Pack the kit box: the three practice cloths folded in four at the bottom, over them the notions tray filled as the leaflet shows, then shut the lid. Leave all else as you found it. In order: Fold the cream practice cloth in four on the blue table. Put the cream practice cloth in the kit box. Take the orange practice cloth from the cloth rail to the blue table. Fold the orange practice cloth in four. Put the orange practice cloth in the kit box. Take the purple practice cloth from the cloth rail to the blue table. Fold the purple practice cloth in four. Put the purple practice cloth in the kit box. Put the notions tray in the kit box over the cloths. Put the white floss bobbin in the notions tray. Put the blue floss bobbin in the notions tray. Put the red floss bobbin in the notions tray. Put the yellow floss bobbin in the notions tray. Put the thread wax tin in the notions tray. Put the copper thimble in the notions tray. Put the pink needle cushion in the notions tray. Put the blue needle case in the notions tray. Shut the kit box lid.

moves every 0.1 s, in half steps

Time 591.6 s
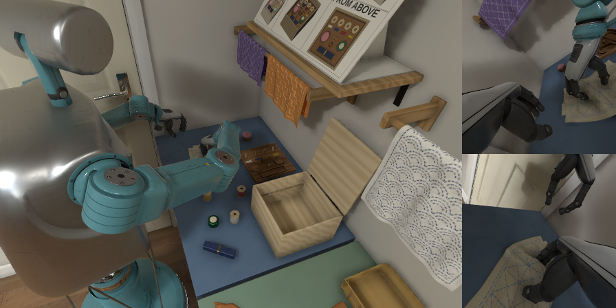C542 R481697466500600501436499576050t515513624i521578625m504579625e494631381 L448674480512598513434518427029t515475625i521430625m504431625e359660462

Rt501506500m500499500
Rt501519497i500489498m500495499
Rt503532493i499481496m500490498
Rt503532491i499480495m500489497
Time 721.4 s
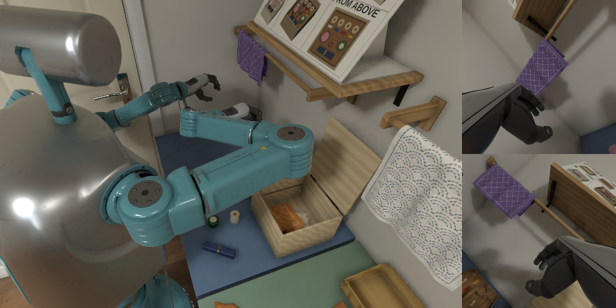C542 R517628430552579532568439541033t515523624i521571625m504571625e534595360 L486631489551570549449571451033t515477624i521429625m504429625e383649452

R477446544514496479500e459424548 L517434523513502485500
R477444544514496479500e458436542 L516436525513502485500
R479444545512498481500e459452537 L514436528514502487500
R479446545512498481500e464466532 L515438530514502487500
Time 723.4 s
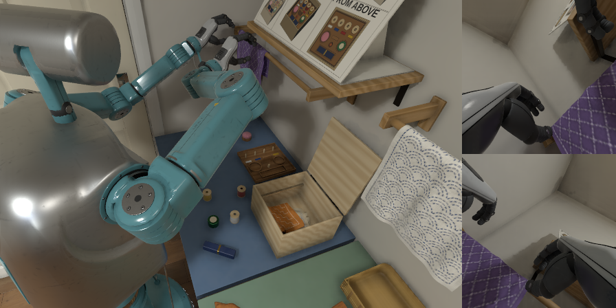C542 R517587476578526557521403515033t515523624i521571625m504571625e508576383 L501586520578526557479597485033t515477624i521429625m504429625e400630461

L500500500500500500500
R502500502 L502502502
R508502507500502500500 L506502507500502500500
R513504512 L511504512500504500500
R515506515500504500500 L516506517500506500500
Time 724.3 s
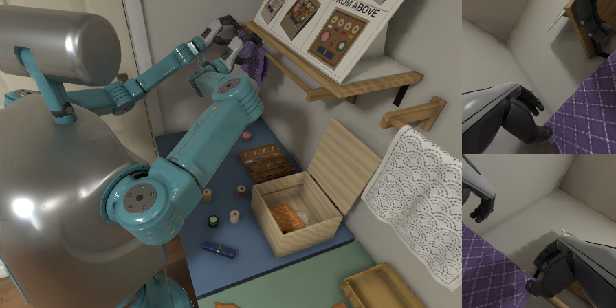C542 R523588480581525553521403514033t515523624i521571625m504571625e506581386 L506589525581526553478597486033t515477624i521429625m504429625e405624461

R524506515e501520504 L521506514
R523508513e503522503 L523506513
R519508512e502518502 L521506514
R516504509e504518501 L514504509
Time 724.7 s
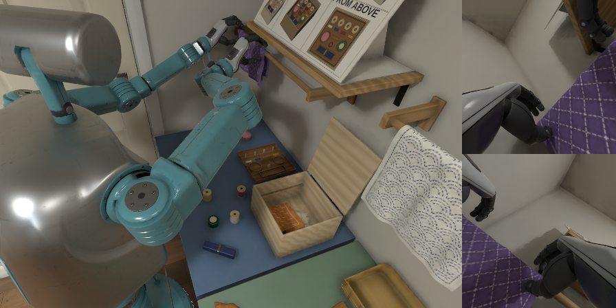C542 R527590483581526552522403514033t515523624i521571625m504571625e506586387 L511590528581526552478597486033t515477624i521429625m504429625e411620460

R507502505 L509504504
R504502501
hold
hold
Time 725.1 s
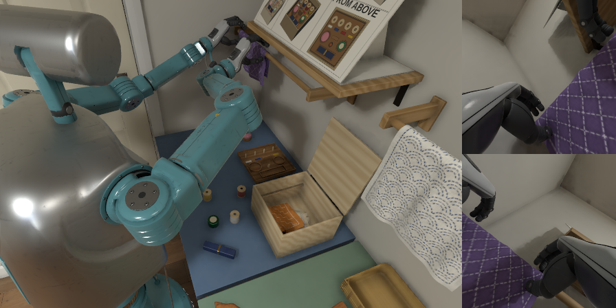C542 R529590484581525552521403514033t515523624i521571625m504571625e507587387 L512590529581526552478597486033t515477624i521429625m504429625e412619459

hold
hold
hold
hold
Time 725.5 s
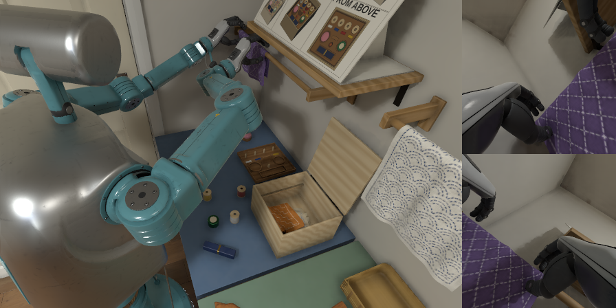C542 R529590484581525552521403514033t515523624i521571625m504571625e507587387 L512590529581526552478597486033t515477624i521429625m504429625e412619459

Rt501501500 Lt501499500m500501500
Rt501505500i500497500m500498500 Lt501494499i500503499m500502499
Rt500502500i500498500 Lt500498500i500502500m500502500
Rt500502500m500499500 Lt500498500
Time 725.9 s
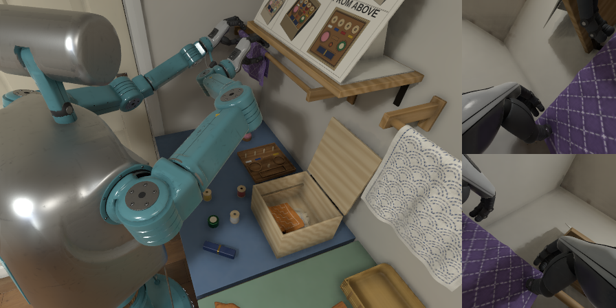C542 R529590484581525552521403514029t515526624i521569625m504570625e507587387 L512590529581526552478597486028t515474624i521431625m504431625e412619459

Rt500507498i500496499m500497499 Lt500494499i500503500m500502500
Rt500501500i500499500m500499500 Lt500499500i499500500m500501500
Rt500504500i500497500m500498500 Lt500496500i500502500m500502500
Rt500500501i500498501m500497501 Lt500501501m500502500
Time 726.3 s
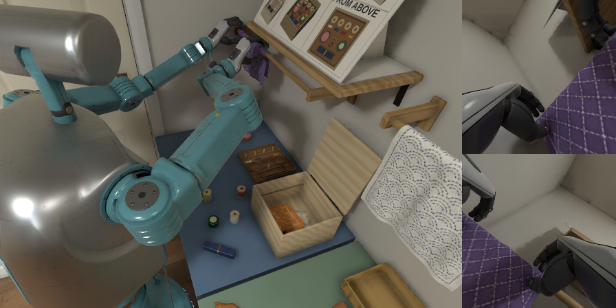C542 R529590484581525552521403514024t515529624i521567625m504568625e507587387 L512590529581526552478597486024t515471624i521432625m504432625e412619459

Rt500502500i500498500m500499500 Li500501500m500501500
Rt500499500i500499500m500498500 Lt500495498i500504499m500503499
Ri500499500 Lt500499500i500499500m501500500
Lt500495499i500502500m500501500
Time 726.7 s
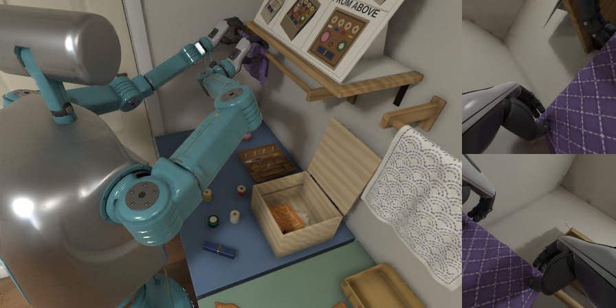C542 R529590484581525552521403514021t515529624i521565625m504566625e507587387 L512590529581526552478597486019t515469623i521435625m504435625e412619459

Rt500503500i500496500m500496500 Lt500502501i500500501m500501501
Ri500498500m500499500 Lt500499501i500503501m500504501
Rt500501500i500498500m500498500 Lt500502500i500499500m500499500
Rt500501500i500498500 Lt500495499i500504499m500502499
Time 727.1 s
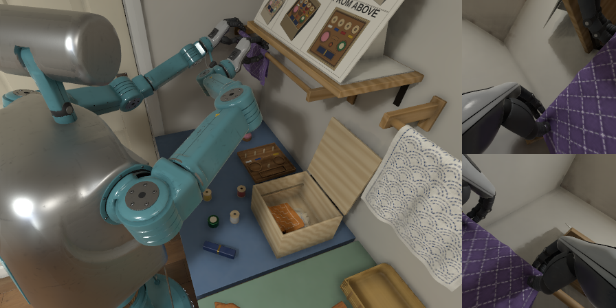C542 R529590484581525552521403514017t515531624i521562625m504563625e507587387 L512590529581526552478597486018t515469624i521436626m504436626e412619459

Rt500506498i500495498m500497499 Lt500498500i500503500m500502500
Rt500501500i500499500m500499500 Lt500496499i500504499m500503499
Rt500505499i500497499m500498499 L500500500t501491498i500505499m500503499
Rt501510497i500494498m500497499 Lt501487496i500508497m500504498
